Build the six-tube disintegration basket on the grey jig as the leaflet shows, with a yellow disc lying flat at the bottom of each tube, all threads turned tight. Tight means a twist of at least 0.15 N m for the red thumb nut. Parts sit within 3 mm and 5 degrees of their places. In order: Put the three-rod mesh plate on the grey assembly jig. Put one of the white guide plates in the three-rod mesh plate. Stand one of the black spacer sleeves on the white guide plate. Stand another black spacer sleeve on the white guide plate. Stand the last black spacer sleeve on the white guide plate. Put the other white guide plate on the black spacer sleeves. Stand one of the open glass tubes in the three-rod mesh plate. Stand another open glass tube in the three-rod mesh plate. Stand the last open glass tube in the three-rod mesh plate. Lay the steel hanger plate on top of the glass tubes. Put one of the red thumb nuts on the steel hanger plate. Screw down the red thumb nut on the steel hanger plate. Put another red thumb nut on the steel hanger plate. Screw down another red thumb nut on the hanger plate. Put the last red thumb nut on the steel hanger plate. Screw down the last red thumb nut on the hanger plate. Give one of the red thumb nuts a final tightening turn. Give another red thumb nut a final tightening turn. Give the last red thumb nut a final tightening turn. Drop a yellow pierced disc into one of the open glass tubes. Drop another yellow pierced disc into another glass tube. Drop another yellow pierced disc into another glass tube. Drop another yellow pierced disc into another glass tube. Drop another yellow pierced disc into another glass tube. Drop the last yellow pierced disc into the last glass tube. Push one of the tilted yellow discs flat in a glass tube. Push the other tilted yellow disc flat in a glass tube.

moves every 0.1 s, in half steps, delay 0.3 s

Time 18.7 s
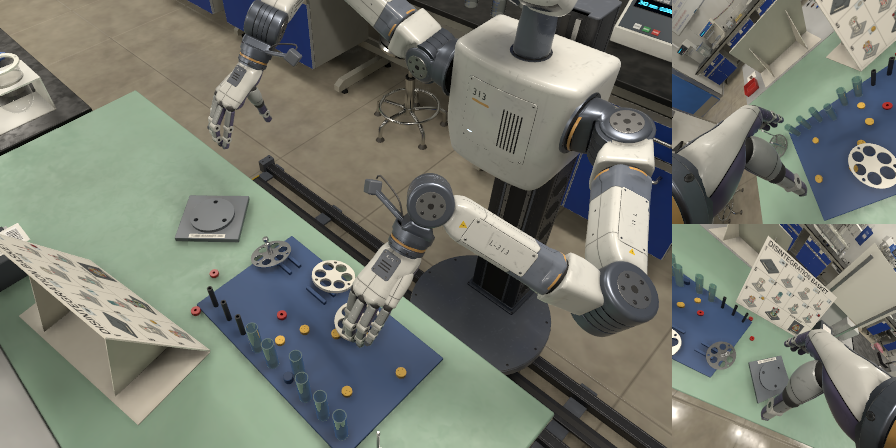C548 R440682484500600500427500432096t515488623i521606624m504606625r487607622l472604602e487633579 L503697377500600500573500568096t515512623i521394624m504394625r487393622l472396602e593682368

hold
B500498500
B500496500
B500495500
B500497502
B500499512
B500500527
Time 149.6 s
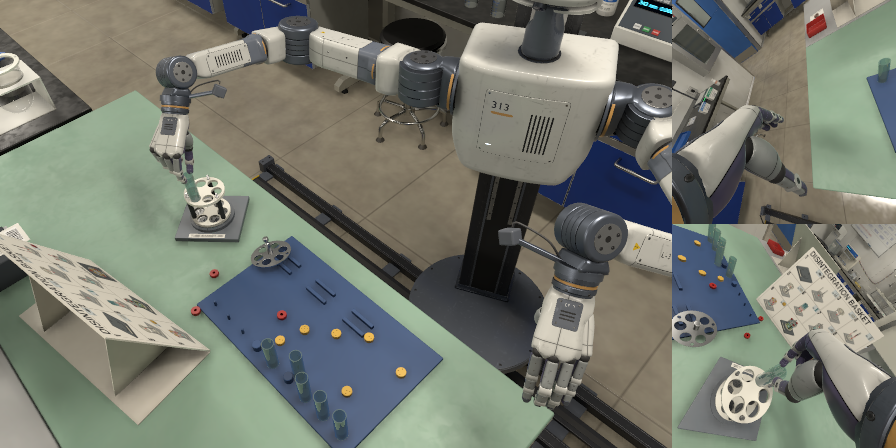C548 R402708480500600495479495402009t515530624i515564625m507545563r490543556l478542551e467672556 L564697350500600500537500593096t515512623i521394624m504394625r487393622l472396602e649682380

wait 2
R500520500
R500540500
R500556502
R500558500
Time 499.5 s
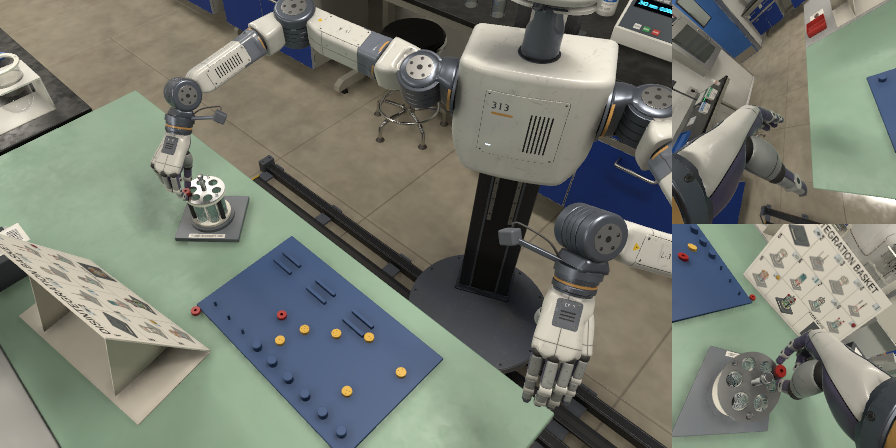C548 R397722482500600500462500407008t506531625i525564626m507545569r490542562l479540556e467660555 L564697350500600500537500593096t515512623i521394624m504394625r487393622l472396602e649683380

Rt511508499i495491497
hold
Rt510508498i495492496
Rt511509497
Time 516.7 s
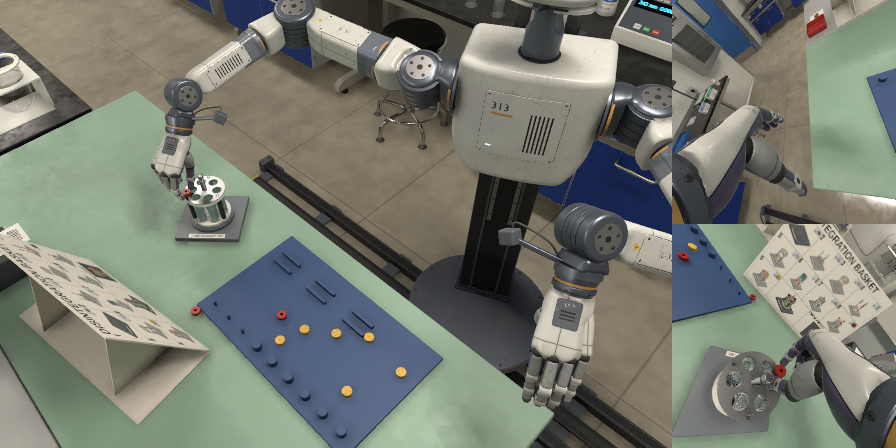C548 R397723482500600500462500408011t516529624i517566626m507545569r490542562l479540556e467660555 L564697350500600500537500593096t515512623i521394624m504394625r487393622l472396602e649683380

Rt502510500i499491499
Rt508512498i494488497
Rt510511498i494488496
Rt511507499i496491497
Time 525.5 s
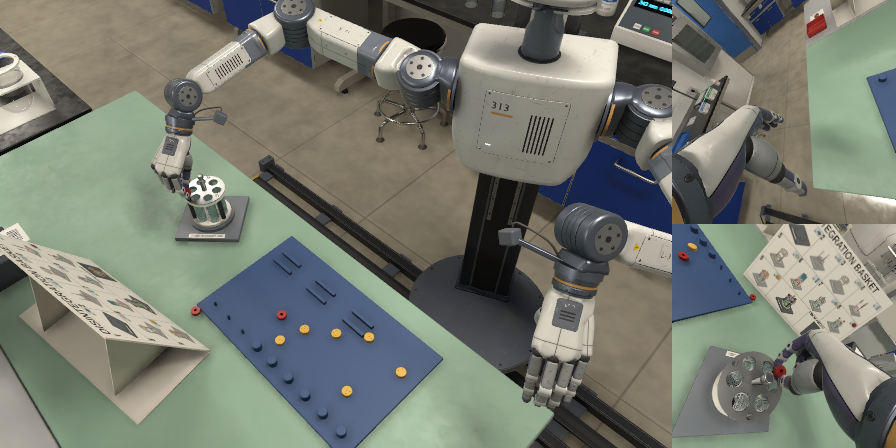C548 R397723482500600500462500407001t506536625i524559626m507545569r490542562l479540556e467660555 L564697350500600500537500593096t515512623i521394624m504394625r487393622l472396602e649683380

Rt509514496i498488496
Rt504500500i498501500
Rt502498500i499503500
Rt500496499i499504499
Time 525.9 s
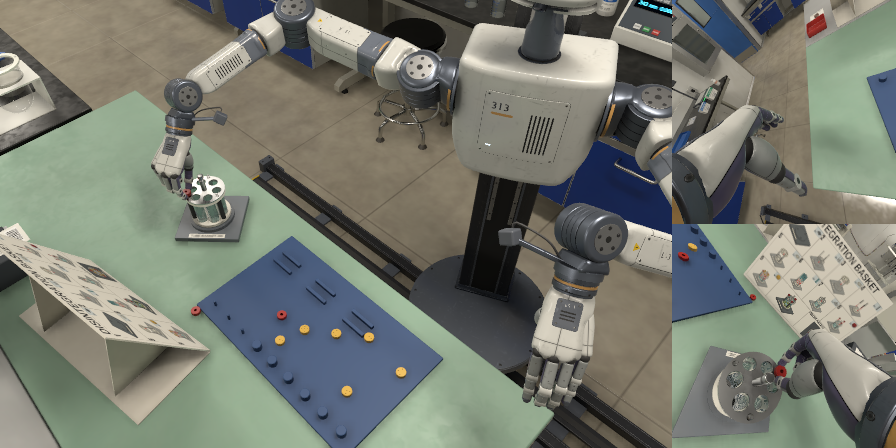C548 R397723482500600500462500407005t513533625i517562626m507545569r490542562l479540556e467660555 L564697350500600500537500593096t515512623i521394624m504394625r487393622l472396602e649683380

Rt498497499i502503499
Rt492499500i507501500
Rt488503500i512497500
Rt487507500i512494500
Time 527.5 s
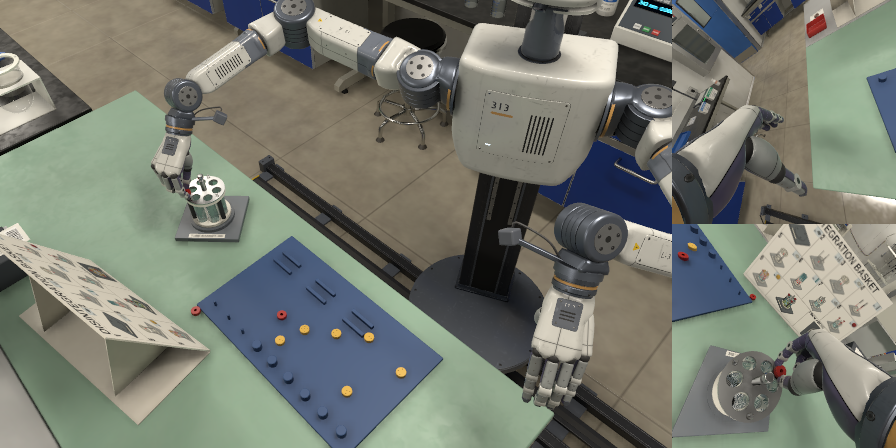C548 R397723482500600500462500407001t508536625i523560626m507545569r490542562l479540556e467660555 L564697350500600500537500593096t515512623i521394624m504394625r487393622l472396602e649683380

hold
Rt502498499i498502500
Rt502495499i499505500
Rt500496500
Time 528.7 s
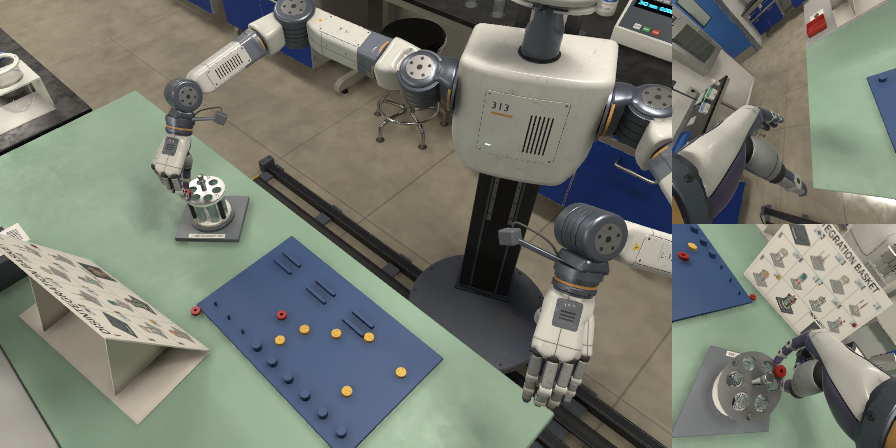C548 R397723482500600500462500407005t502534624i528562626m507545569r490542562l479540556e467660555 L564697350500600500537500593096t515512623i521394624m504394625r487393622l472396602e649683380

Rt510507499
Rt511507498i496492497
Rt511508497i496492496
Ri495491496
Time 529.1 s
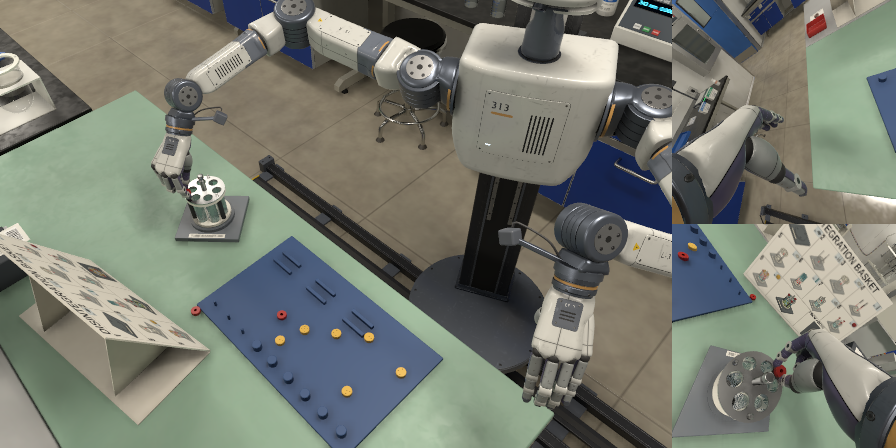C548 R397723482500600500462500408000t505538624i526557625m507545569r490542562l479540556e467660555 L564697350500600500537500593096t515512623i521394624m504394625r487393622l472396602e649683380

Rt511510496i495490496
Ri495489496
Rt510513496
hold
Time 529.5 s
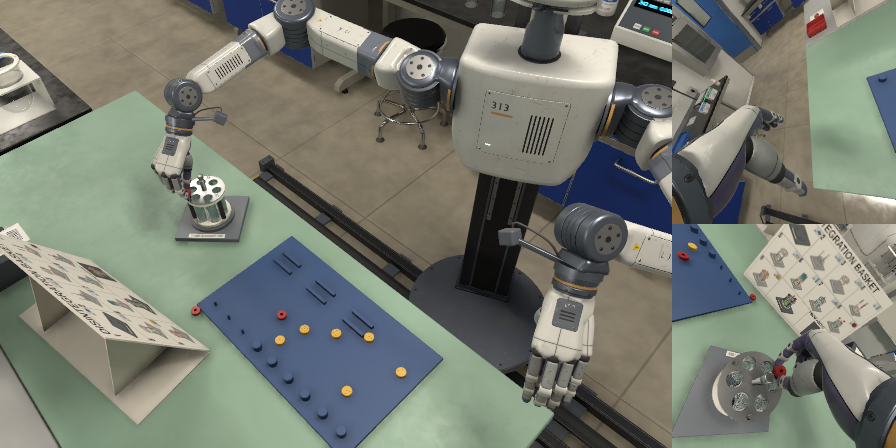C548 R397723482500600500462500407002t509535624i522560625m507545569r490542562l479540556e467660555 L564697350500600500537500593096t515512623i521394624m504394625r487393622l472396602e649683380

Rt504500500i498501500
Rt503497500i498504500
Rt502496500i499504500
Rt498497500i503503500
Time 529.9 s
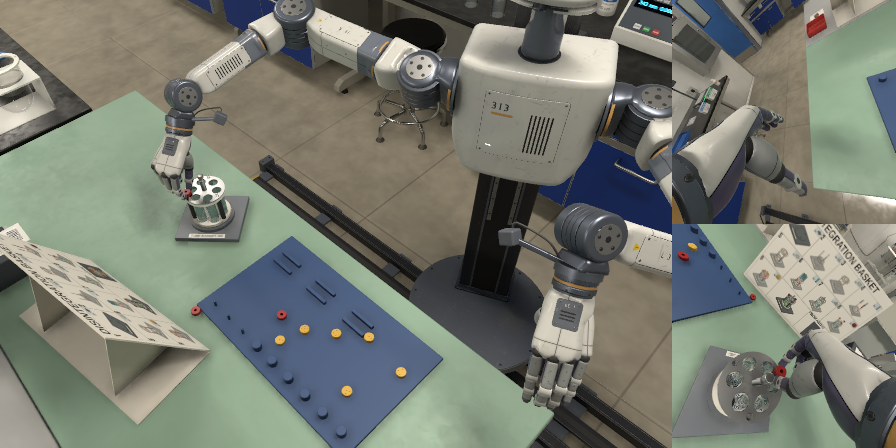C548 R397723482500600500462500407005t514533625i516562626m507545569r490542562l479540556e467660555 L564697350500600500537500593096t515512623i521394624m504394625r487393622l472396602e649683380

Rt491500500i508500500
Rt487504500i512496500
Rt487507500i511494500
Rt494508499i505493499
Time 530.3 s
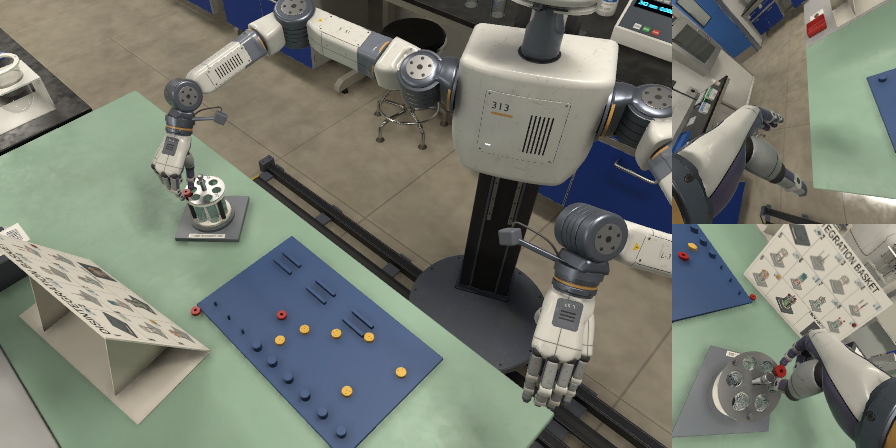C548 R397723482500600500462500408011t516530625i516566626m507545569r490542562l479540556e467660555 L564697350500600500537500593096t515512623i521394624m504394625r487393622l472396602e649683380

Rt503510498i498491498
Rt510512498i494488497
Rt512508499
Rt511507499i496492497
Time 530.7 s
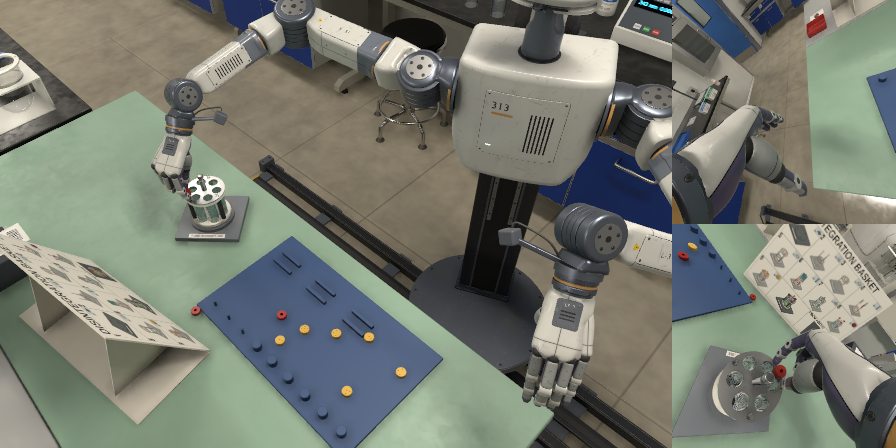C548 R397723482500600500462500408002t501535625i529560626m507545569r490542562l479540556e467660555 L564697350500600500537500593096t515512623i521394624m504394625r487393622l472396602e649683380

Ri496492497
Rt510508497i495491496
Rt511509497i495491496
Rt512510496i495490496
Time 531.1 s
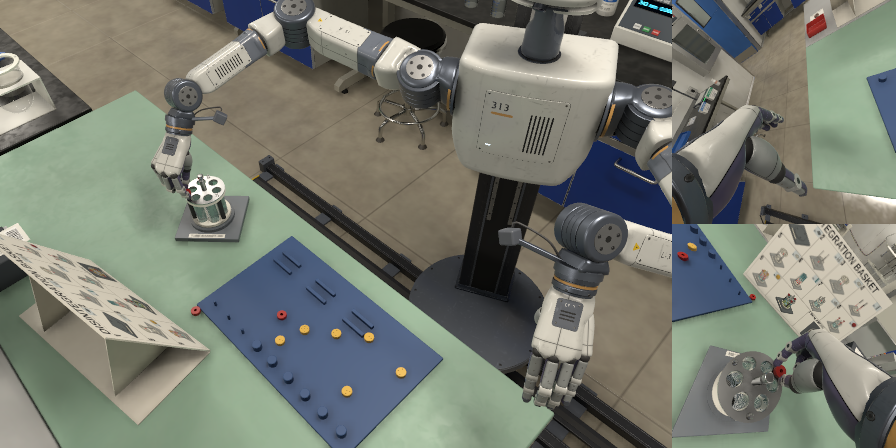C548 R397723482500600500462500408000t505538625i526558626m507545569r490542562l479540556e467660555 L564697350500600500537500593096t515512623i521394624m504394625r487393622l472396602e649683380

Rt512511496i496490496
Rt511512496i496489496
Rt510513496
Rt505500500i498500500
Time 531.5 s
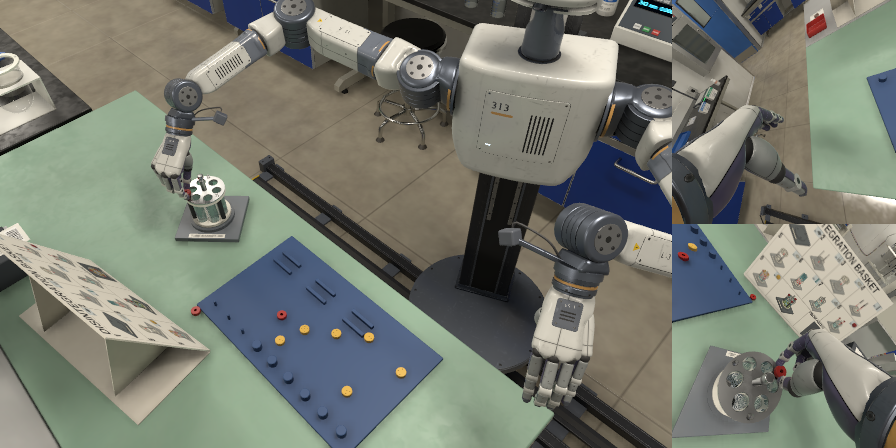C548 R397723482500600500462500407003t508535624i521560626m507545569r490542562l479540556e467660555 L564697350500600500537500593096t515512623i521394624m504394625r487393622l472396602e649683380

Rt503498500i499502500
Rt502496500i499504500
Rt499497499i501503499
Rt493499500i506501500
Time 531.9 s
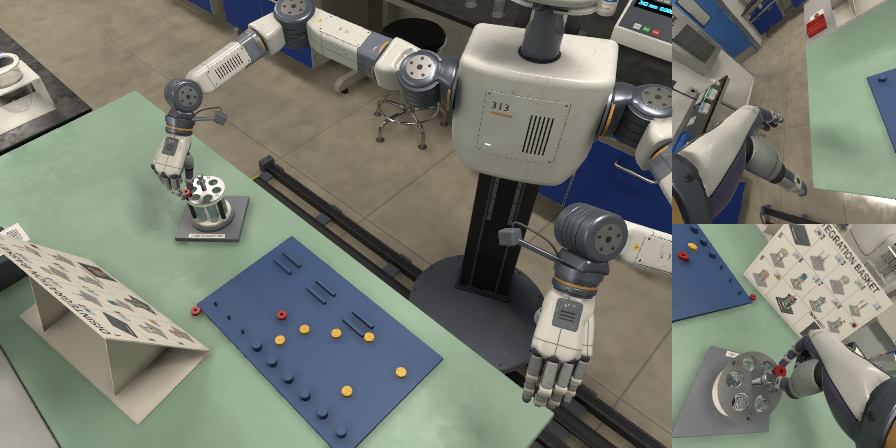C548 R397723482500600500462500407006t515533625i515563626m507545569r490542562l479540556e467660555 L564697350500600500537500593096t515512623i521394624m504394625r487393622l472396602e649683380

Rt488503500i511498500
Rt486506500i512495500
Rt492507500i508493500
Rt500509499i501492499
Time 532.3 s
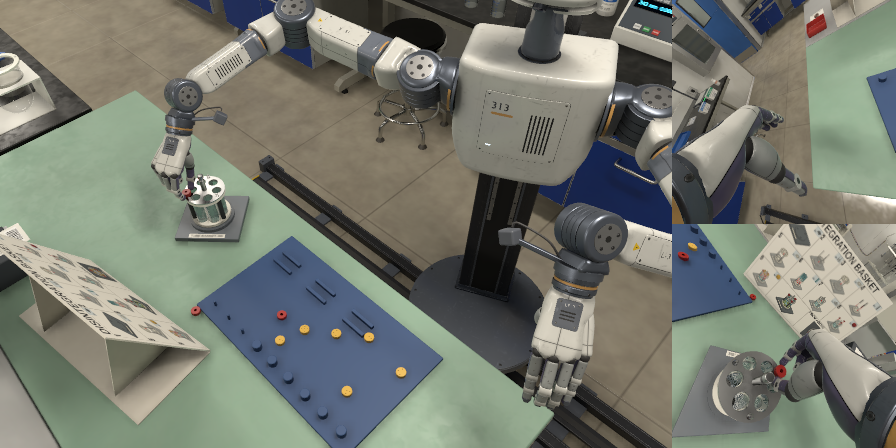C548 R397723482500600500462500408011t512530624i519566626m507545569r490542562l479540556e467660555 L564697350500600500537500593096t515512623i521394624m504394625r487393622l472396602e649683380

Rt507511498i495489497
Rt510512498i494488496
Rt511507499i495492497
hold
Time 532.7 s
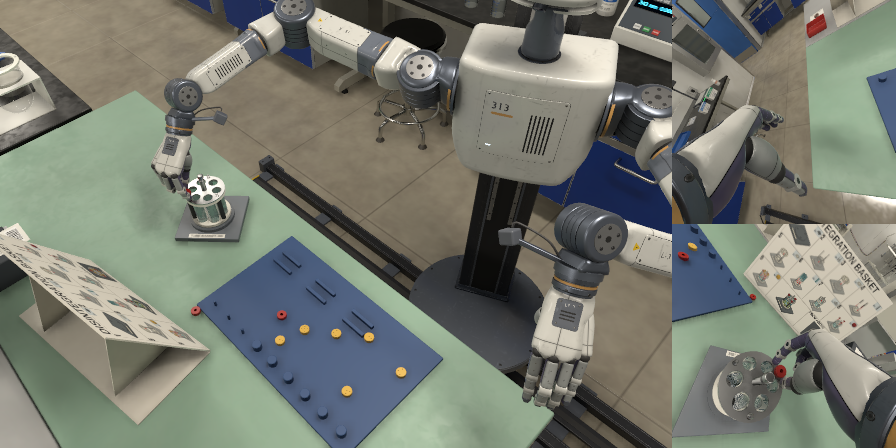C548 R397723482500600500462500408000t502537624i529559625m507545569r490542562l479540556e467660555 L564697350500600500537500593096t515512623i521394624m504394625r487393622l472396602e649683380

Rt511508498i496492497
Rt511509497i495491496
Rt512510496i495491496
Ri495490496
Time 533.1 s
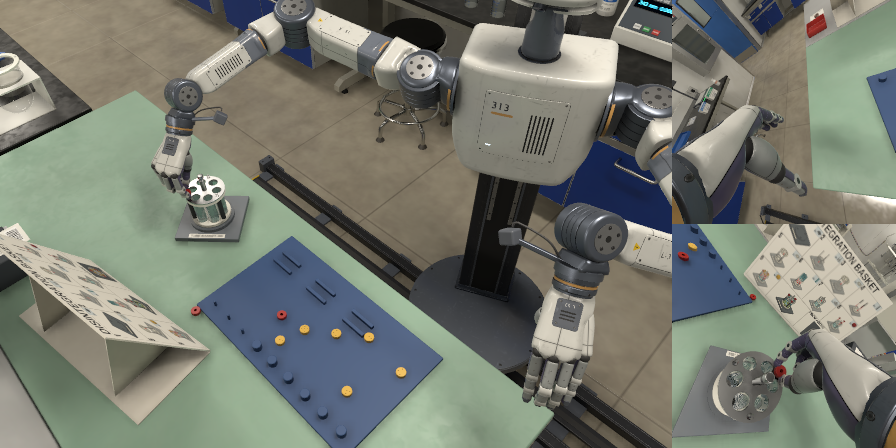C548 R397723482500600500462500408000t505537625i525558625m507545569r490542562l479540556e467660555 L564697350500600500537500593096t515512623i521394624m504394625r487393622l472396602e649683380

Rt511512496i496489496
Rt510513496i497488496
hold
Rt504499500i498501500
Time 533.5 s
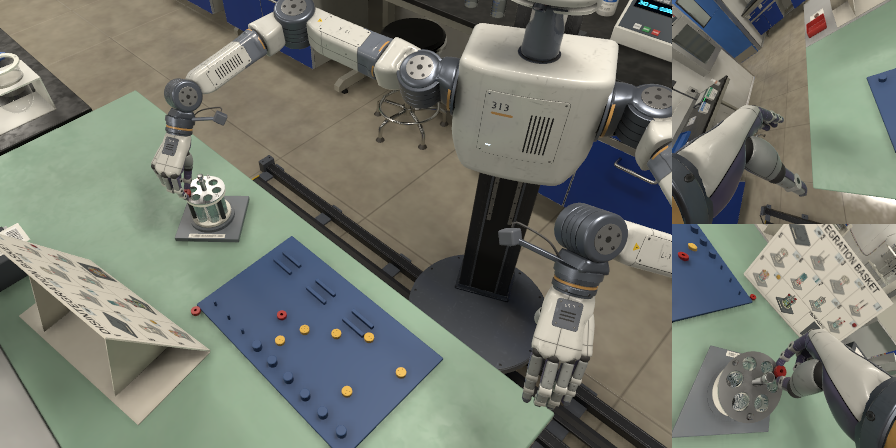C548 R397723482500600500462500407004t510534624i520561626m507545569r490542562l479540556e467660555 L564697350500600500537500593096t515512623i521394624m504394625r487393622l472396602e649683380

Rt502496499i499504500
Rt500496499
Rt496498500i504502500
R500502500t489501500i509499500
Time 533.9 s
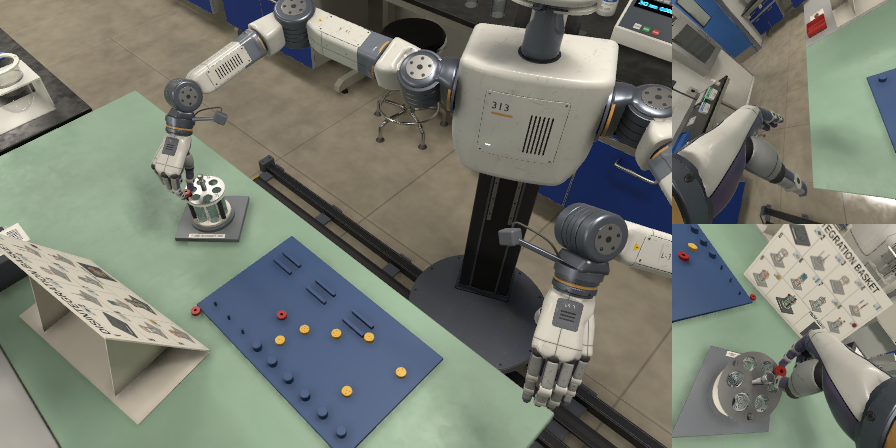C548 R397723482500600500462500407006t517533625i516563626m507545569r490542562l479540556e467660555 L564697350500600500537500593096t515512623i521394624m504394625r487393622l472396602e649683380

Rt486505500i512496500
Rt488507500i510494500
Rt497508500i504493499
Rt505511499i497490498
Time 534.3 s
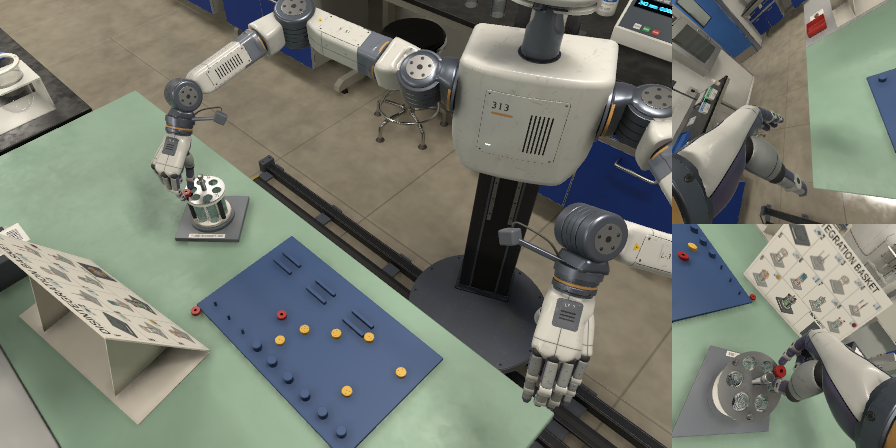C548 R397723482500600500462500408011t512529624i520566626m507545569r490542562l479540556e467660555 L564697350500600500537500593096t515512623i521394624m504394625r487393622l472396602e649683380

Rt510512498i494488496
Rt511508499i495492498
hold
Rt511507498i496492497
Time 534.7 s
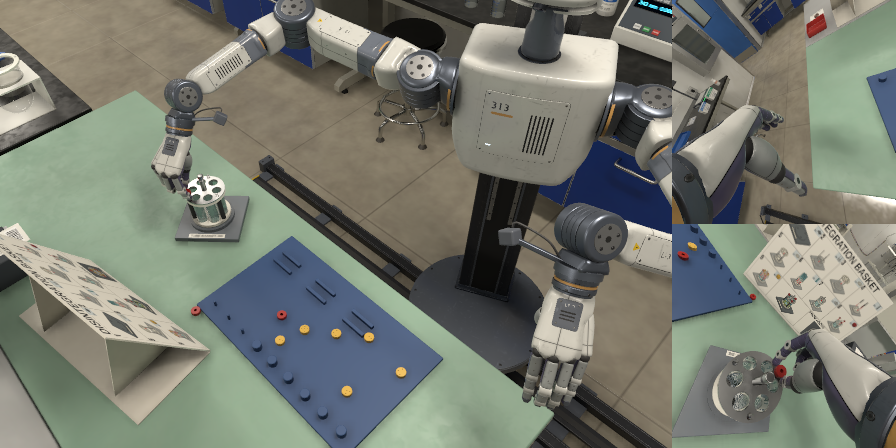C548 R397723482500600500462500408000t504539624i527557625m507545569r490542562l479540556e467660555 L564697350500600500537500593096t515512623i521394624m504394625r487393622l472396602e649683380

R500500500t510508497i495491496
Rt511509497i495491496
Rt511510496i495490496
Rt510512496i496490496
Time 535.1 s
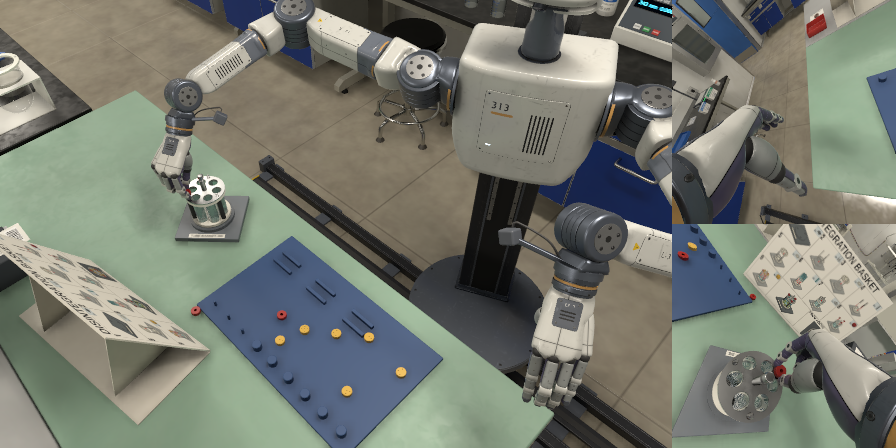C548 R397723482500600500462500407000t506537625i525558626m507545569r490542562l479540556e467660555 L564697350500600500537500593096t515512623i521394624m504394625r487393622l472396602e649683380

Rt509513496i496489496
Ri498488496
Rt503500500i498501500
Rt501497499i499503500
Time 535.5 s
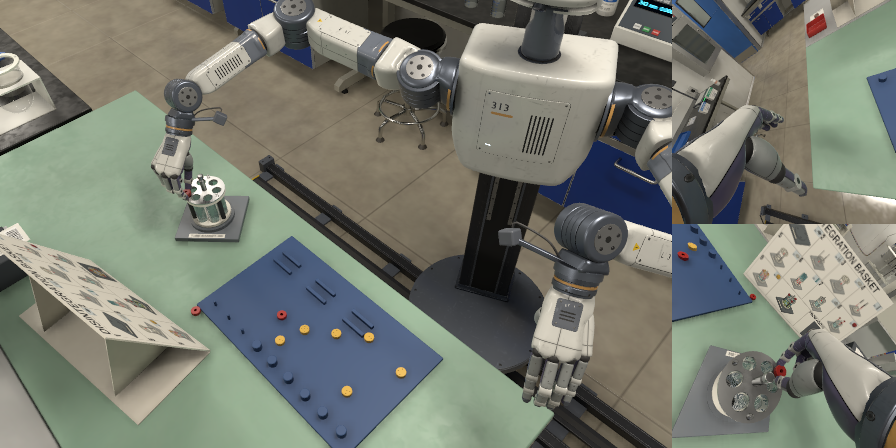C548 R397723482500600500462500407004t512534625i519561626m507545569r490542562l479540556e467660555 L564697350500600500537500593096t515512623i521394624m504394625r487393622l472396602e649683380

Rt501495499i499505500
Rt498497499i502503499
Rt492499500i507501500
Rt488503500i512497500
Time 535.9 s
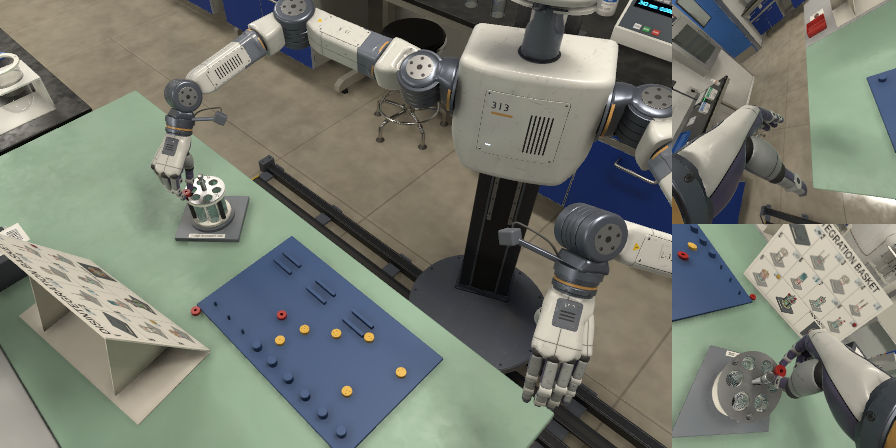C548 R397723482500600500462500407007t516532625i515564626m507545569r490542562l479540556e467660555 L564697350500600500537500593096t515512623i521394624m504394625r487393622l472396602e649683380

Rt487506500i512494500
Rt493508500i506493500
Rt502510500i500491499
Rt509512499i495488497
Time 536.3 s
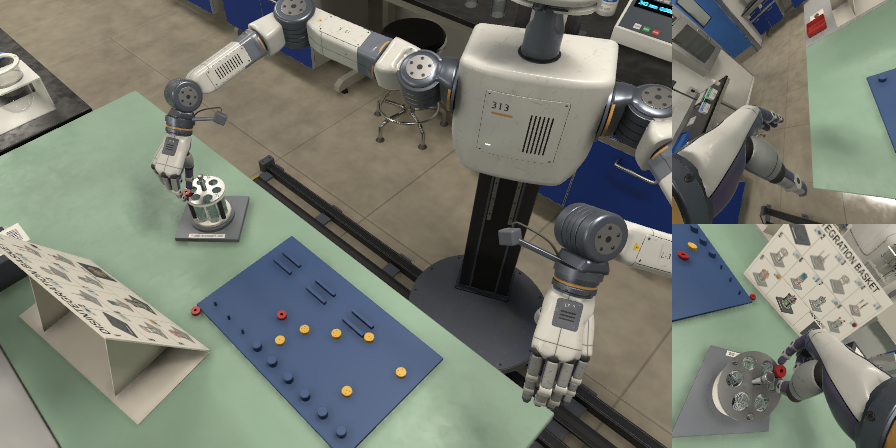C548 R397723482500600500462500407010t509530624i522566626m507545569r490542562l479540556e467660555 L564697350500600500537500593096t515512623i521394624m504394625r487393622l472396602e649683380

Rt510511498i494488496
Rt510507499i495492497
Rt510507498i495492497
Rt511507498
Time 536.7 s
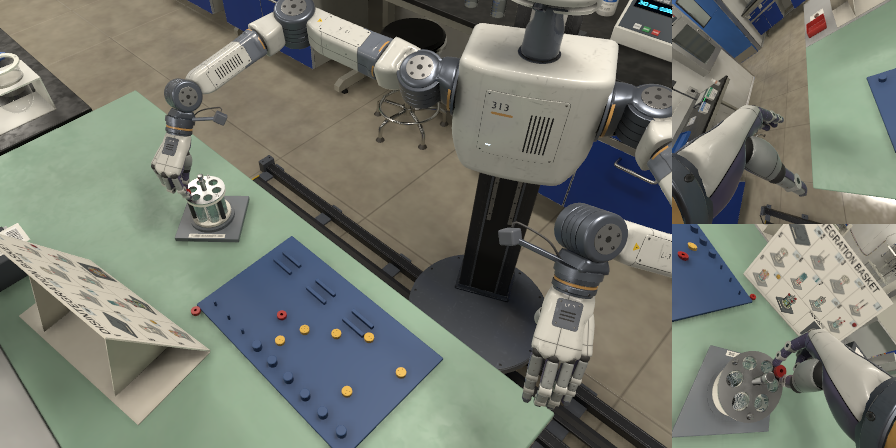C548 R397723482500600500462500408000t504539625i527557625m507545569r490542562l479540556e467660555 L564697350500600500537500593096t515512623i521394624m504394625r487393622l472396602e649683380

Rt511508497i495491496
Rt511510497i495491496
Rt511511496i495490496
Rt511512496i496489496
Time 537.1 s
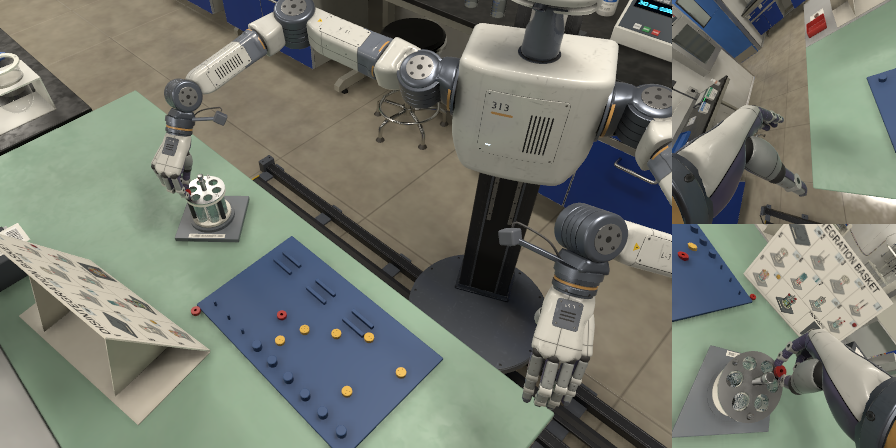C548 R397723482500600500462500407000t506537624i524559626m507545569r490542562l479540556e467660555 L564697350500600500537500593096t515512623i521394624m504394625r487393622l472396602e649683380

hold
Rt508514495
Rt503499500i498502500
Rt503496500i499505500
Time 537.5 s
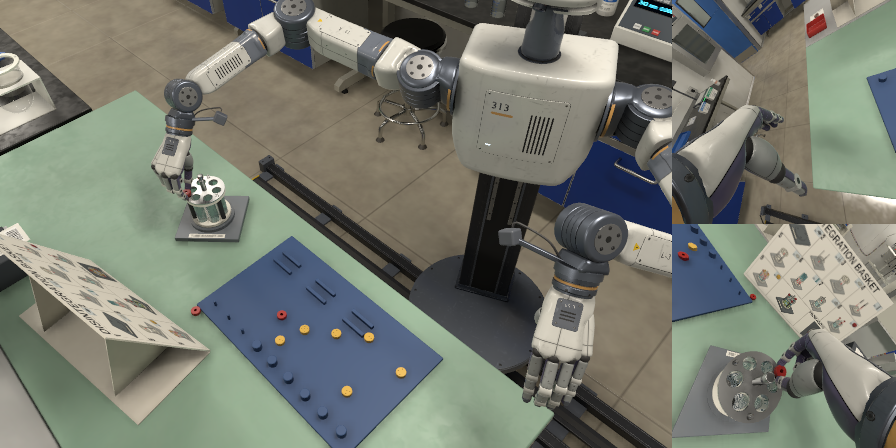C548 R397723482500600500462500407004t511534625i518562626m507545569r490542562l479540556e467660555 L564697350500600500537500593096t515512623i521394624m504394625r487393622l472396602e649683380

Rt501496500
Rt495498500i505502500
Rt489501500i510498500
Rt486505500i512495500
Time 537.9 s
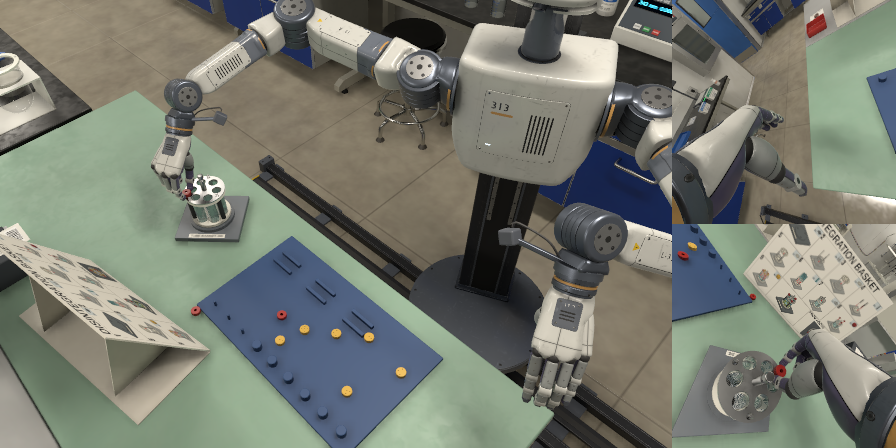C548 R397723482500600500462500407008t516532625i515565626m507545569r490542562l479540556e467660555 L564697350500600500537500593096t515512623i521394624m504394625r487393622l472396602e649683380

Rt490507499i509493499
Rt498509499i502492499
Rt506511499i496489498
Rt510512498i494488497
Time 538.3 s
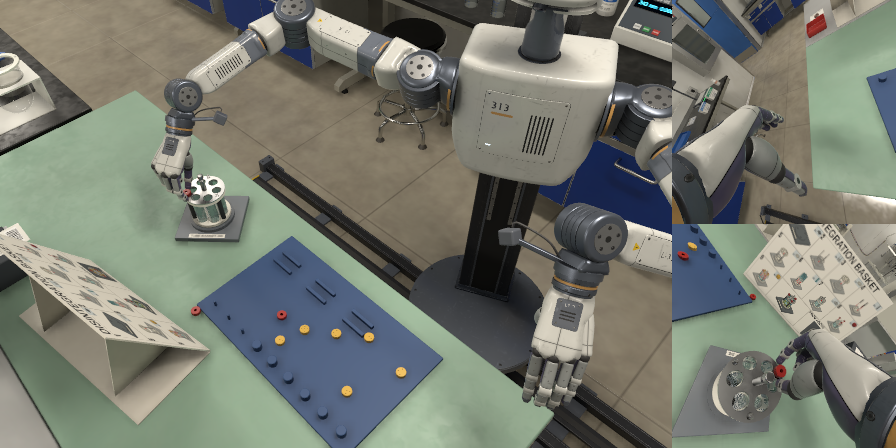C548 R397723482500600500462500408007t504532625i527563626m507545569r490542562l479540556e467660555 L564697350500600500537500593096t515512623i521394624m504394625r487393622l472396602e649683380

Rt511507499i495491497
Ri496492497
Rt511508498i496492496
Ri496491496
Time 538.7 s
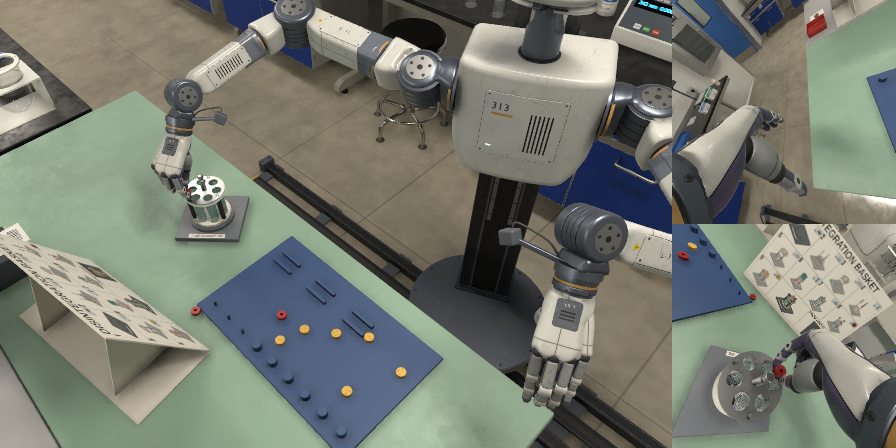C548 R397723482500600500462500408000t504538624i526557626m507545569r490542562l479540556e467660555 L564697350500600500537500593096t515512623i521394624m504394625r487393622l472396602e649683380

Rt511509497i495491496
Rt512510496i495490496
Rt512511496i495489496
Rt511512496
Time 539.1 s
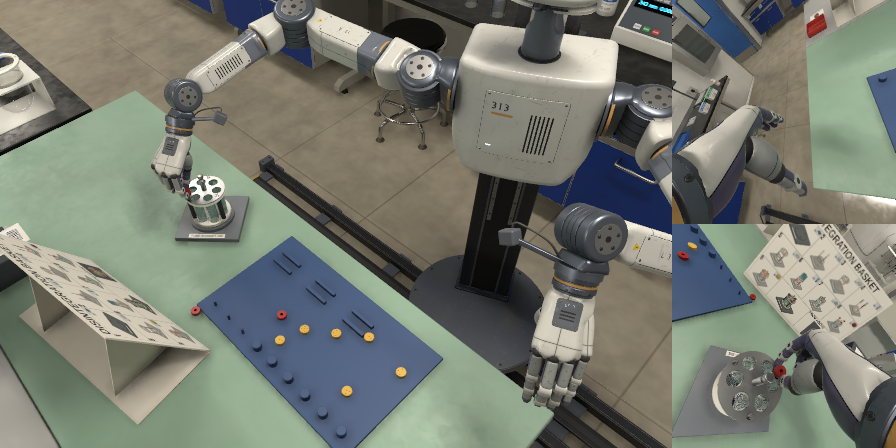C548 R397723482500600500462500407001t507537624i524560626m507545569r490542562l479540556e467660555 L564697350500600500537500593096t515512623i521394624m504394625r487393622l472396602e649683380

Ri498488496
Rt504500500i498501500
Rt503497500i498504500
Rt502496500i499504500
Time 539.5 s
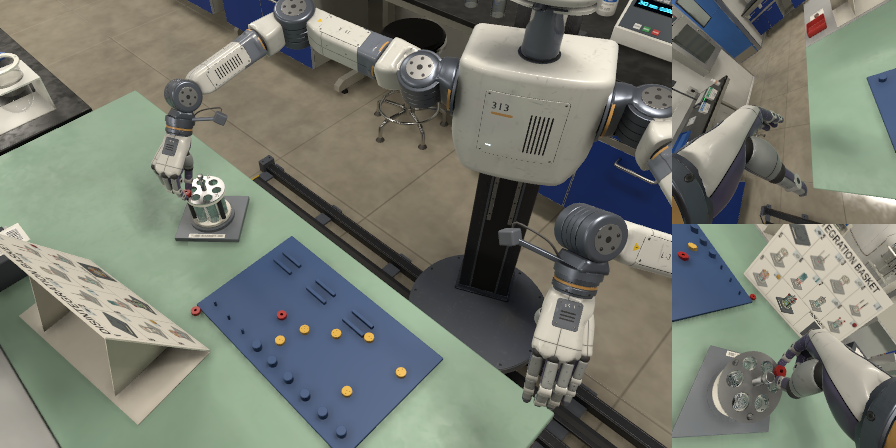C548 R397723482500600500462500407005t513534625i517562626m507545569r490542562l479540556e467660555 L564697350500600500537500593096t515512623i521394624m504394625r487393622l472396602e649683380

Rt498497499i503503499
Rt491500500i508500500
Rt487504500i512496500
Rt487506500i511494500
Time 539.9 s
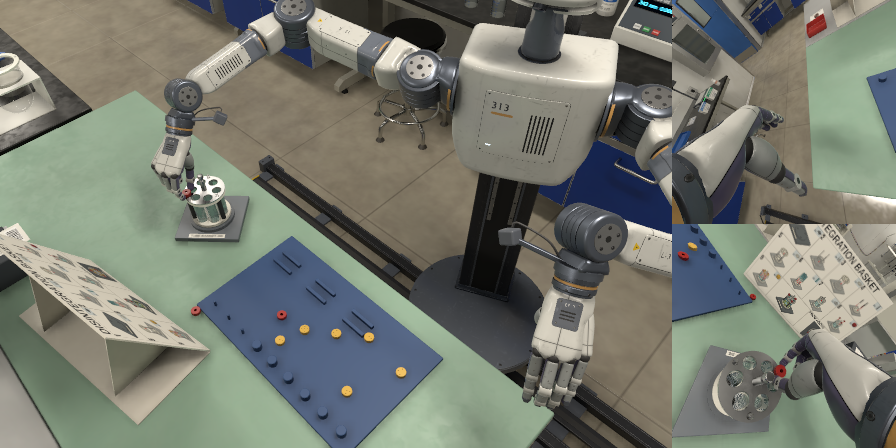C548 R397723482500600500462500407009t516531625i515565626m507545569r490542562l479540556e467660555 L564697350500600500537500593096t515512623i521394624m504394625r487393622l472396602e649683380

Rt495508499i505493499
Rt503510499i498491498
Rt509512498i494488497
Rt511508499i495491498
